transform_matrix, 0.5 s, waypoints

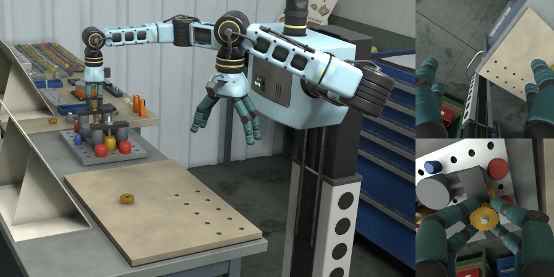R 425 -570 127, 0 1 -100, -32 -95 0, 13, tips 19 -15 130, 19 14 130, -19 14 130, -19 -15 130. L 433 315 335, 0 0 -100, 57 -82 0, 112, tips 19 66 131, 19 -66 131, -19 -66 131, -19 66 131. Base. Camera 1139 1526 831, -45 -82 -35, -88 46 5
right matrix: 0.947 -0.321 -0.004 0.425 -0.321 -0.947 0.006 -0.570 -0.006 -0.004 -1.000 0.127; gripper: 0.013; thumb: 0.019 -0.015 0.130; index: 0.019 0.014 0.130; middle: -0.019 0.014 0.130; ring: -0.019 -0.015 0.130
left matrix: 0.824 0.567 0.000 0.433 0.567 -0.824 0.000 0.315 0.000 0.000 -1.000 0.335; gripper: 0.112; thumb: 0.019 0.066 0.131; index: 0.019 -0.066 0.131; middle: -0.019 -0.066 0.131; ring: -0.019 0.066 0.131
base: 0.000 0.000 0.000

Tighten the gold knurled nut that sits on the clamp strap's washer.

right matrix: 0.005 -1.000 0.000 0.426 -1.000 -0.005 0.001 -0.570 -0.001 0.000 -1.000 0.128; gripper: 0.000; thumb: 0.018 -0.003 0.125; index: 0.019 -0.006 0.120; middle: -0.019 -0.006 0.121; ring: -0.019 0.006 0.120
left matrix: 0.824 0.567 -0.001 0.433 0.567 -0.824 -0.001 0.316 -0.001 0.000 -1.000 0.334
